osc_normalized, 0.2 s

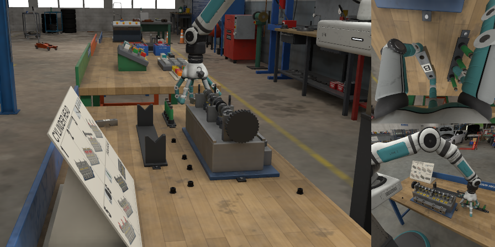R 467 -505 97, 0 -1 -100, 62 -78 1, 89, tips 0 -46 146, 113 -36 129, 34 47 147, -32 43 148, -112 -36 130. Base. Camera 789 1182 466, -16 -95 -26, -99 16 1

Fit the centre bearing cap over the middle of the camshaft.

[-0.008, 0.112, 0.274, 0.000, 0.002, 0.195, 0.06, 0.000, 0.000, 0.000, 0.000, 0.000, 0.000, 0.000, 0.000, 0.000, 0.000, 0.000, 0.000, 0.000, 0.000, 0.000, 0.000, 0.000, 0.000]
